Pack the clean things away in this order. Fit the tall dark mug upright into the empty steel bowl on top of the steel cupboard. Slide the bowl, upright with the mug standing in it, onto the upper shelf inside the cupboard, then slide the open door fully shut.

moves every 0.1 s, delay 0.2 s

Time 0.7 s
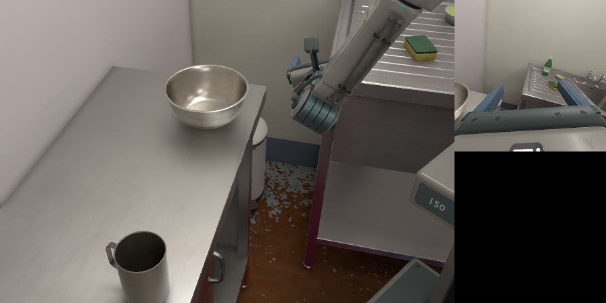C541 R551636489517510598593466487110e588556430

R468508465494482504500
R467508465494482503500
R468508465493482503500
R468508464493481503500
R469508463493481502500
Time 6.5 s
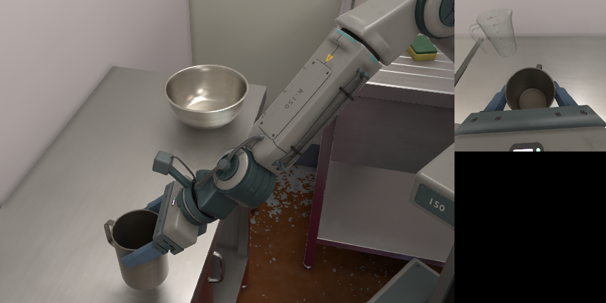C541 R463658390423563507509500600083e573571419

R504471549500504500500
R505474551500504500500
R505478553500503500500
R505480553500503500500
R505483554500503500500
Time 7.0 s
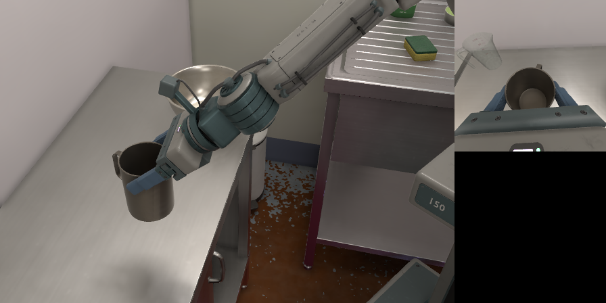C541 R466639416424564513517500599083e584559433

R506485554500503500500
R507487555500503500500
R508489556500504500500
R509492556500504500500
R510495556500504501500
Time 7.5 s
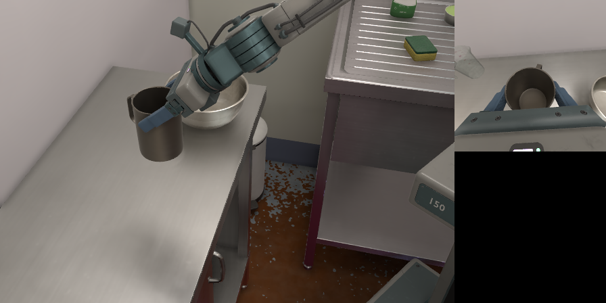C541 R469631444425564517522500598083e592554444

R511499556500504501500
R512502556500505500500
R513507555501505500500
R513510554501505500500
R514513553500505500500
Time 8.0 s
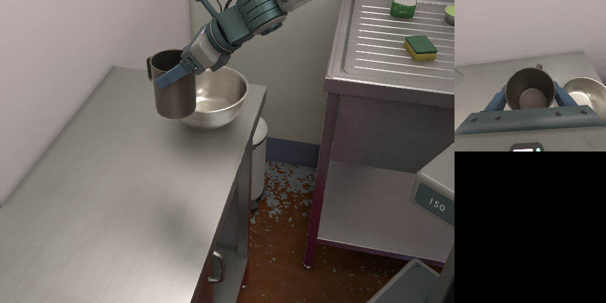C541 R474630470426564522529501596083e596553452

R514515554500505500500
R515518554500505500500
R513518551500505500500
R511516545500505500500
R509515538500504500500
